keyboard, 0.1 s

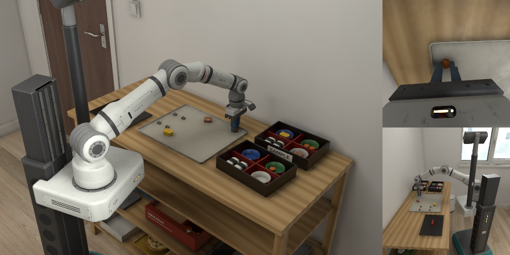R 204 1054 1739, 0 100 -1, -63 0 -78, 18. Base. Camera 1073, 0 52 86, 100 0 0

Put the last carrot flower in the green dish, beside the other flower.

> r10 x1
